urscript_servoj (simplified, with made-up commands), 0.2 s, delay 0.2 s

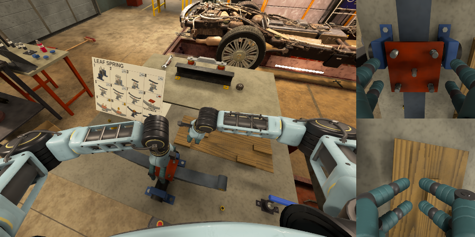R joints 61 44 -86 112 48 -71 88, 468 -114 98, 33 9 -94, 91 -28 29, 11, tips 18 -15 129, 19 12 127, -19 12 127, -19 -12 127. L joints 63 27 -83 123 -112 97 69, 312 27 158, -1 -1 -100, 91 -42 -1, 95, tips 18 55 131, 19 -57 131, -19 -57 131, -19 53 132. Torso joints 775. Base. Head -6 52. Camera 129 -9 665, 62 -6 -79, -10 -100 0
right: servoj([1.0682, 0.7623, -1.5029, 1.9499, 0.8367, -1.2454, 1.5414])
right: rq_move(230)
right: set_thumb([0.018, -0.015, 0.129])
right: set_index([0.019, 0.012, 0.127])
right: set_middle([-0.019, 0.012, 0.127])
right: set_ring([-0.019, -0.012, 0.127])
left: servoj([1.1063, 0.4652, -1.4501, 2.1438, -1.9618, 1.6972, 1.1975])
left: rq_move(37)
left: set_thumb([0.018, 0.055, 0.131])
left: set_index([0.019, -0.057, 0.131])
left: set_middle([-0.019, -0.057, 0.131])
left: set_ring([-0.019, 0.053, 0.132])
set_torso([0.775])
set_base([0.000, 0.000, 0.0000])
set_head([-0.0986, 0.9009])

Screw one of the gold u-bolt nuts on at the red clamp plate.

right: servoj([1.1810, 0.5879, -1.6033, 1.8150, 0.8870, -1.1878, 0.9575])
right: rq_move(197)
right: set_thumb([0.018, -0.021, 0.131])
right: set_index([0.019, 0.022, 0.131])
right: set_middle([-0.019, 0.021, 0.131])
right: set_ring([-0.019, -0.021, 0.131])
left: servoj([1.1287, 0.6906, -1.2064, 2.3195, -1.7650, 1.6327, 1.1104])
left: rq_move(39)
left: set_index([0.019, -0.056, 0.131])
left: set_middle([-0.019, -0.055, 0.131])
left: set_ring([-0.019, 0.056, 0.131])
set_head([-0.1012, 0.9006])
